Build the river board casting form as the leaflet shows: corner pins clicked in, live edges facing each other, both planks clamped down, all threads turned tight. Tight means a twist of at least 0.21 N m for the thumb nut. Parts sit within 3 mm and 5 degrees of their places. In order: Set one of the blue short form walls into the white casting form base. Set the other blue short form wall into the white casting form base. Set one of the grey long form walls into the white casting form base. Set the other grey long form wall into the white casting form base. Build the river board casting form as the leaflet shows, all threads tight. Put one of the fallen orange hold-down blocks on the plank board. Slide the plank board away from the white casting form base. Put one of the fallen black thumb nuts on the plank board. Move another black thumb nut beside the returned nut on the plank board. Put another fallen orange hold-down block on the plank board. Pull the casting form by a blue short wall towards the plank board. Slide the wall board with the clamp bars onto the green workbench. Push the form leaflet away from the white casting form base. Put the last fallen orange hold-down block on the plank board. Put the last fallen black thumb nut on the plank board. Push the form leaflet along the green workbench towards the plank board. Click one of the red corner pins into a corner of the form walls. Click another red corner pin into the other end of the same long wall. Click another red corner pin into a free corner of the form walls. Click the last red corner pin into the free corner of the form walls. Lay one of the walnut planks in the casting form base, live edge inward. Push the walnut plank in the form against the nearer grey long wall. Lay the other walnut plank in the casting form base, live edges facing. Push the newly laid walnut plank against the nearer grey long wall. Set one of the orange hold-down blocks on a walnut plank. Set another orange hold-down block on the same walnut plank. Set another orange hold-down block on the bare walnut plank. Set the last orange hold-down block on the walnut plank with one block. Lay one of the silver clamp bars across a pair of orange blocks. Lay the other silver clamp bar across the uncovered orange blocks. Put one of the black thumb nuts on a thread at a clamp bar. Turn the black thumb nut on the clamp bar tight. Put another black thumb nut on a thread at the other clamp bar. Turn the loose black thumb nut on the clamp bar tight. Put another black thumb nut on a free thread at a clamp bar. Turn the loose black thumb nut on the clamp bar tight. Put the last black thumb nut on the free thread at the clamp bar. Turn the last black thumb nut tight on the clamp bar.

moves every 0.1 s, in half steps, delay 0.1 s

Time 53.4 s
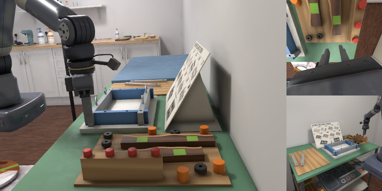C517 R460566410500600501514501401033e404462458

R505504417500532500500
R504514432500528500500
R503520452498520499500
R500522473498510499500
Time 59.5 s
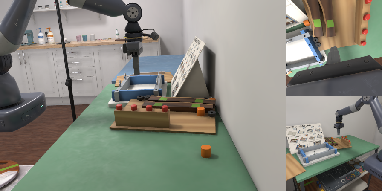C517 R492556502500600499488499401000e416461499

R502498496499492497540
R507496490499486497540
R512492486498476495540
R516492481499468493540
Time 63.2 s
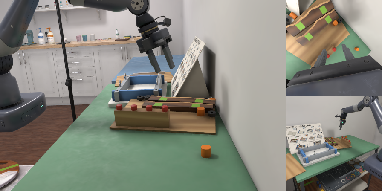C517 R519548469532594492571470436047e419465487

R517526441507534490500
R520526440507536490500
R519528442509534491500
R519526442509534491500
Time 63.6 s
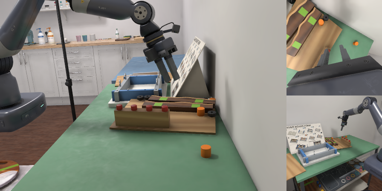C517 R523555456536593489550471418037e423470481

R517526441510534489500
R519526442510534489500
R519528442510534489500
R519528442510534489500
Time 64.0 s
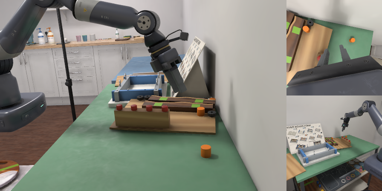C517 R527561444539591486525475406037e428477475

R516526443510534489500
R518526444510532489500
R519528442510534489500
R519526442511534488500
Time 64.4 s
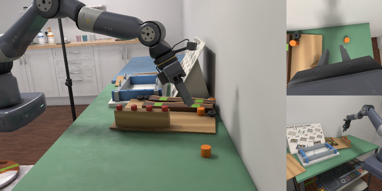C517 R532567431542589483498482402037e431485469

R517526441511532488500
R517528441511532488500
R517530446511530488500
R517536450511528488500
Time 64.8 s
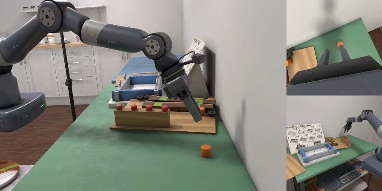C517 R536574418545587480473492404037e435496463

R513542457510524489500
R508536475505514494500
R503526490502506496500
R499514497
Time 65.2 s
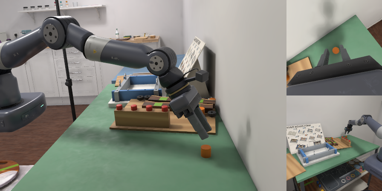C517 R539582411547586478459500409037e437508458

R498504499
hold
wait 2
R498498499500502500500
R498506499
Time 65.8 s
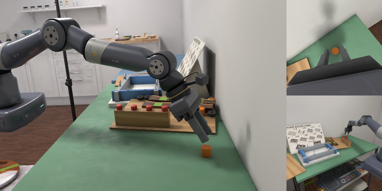C517 R539584410547585478458500409037e437510458

R499516502
R498528504
R496538503
R497538501
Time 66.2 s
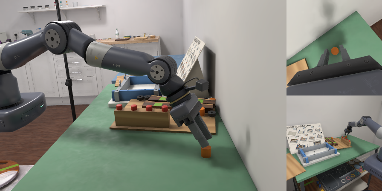C517 R539589410547585478457500410037e438512458

R498528499
R498518499
R497508501
hold
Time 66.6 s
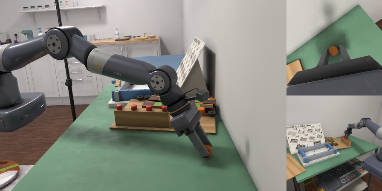C517 R539595410547585478457500409037e439516457

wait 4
R499498502
R501498503
hold
hold
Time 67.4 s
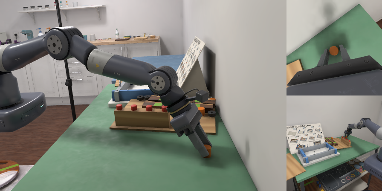C517 R539595411547585478457500410037e439516458

hold
R497498501500500500463
hold
hold
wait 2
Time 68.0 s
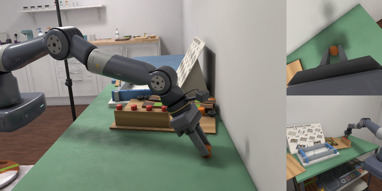C517 R539595411547585478457500410027e439516458

hold
R498490499
R497478501
R497464510
R496454525
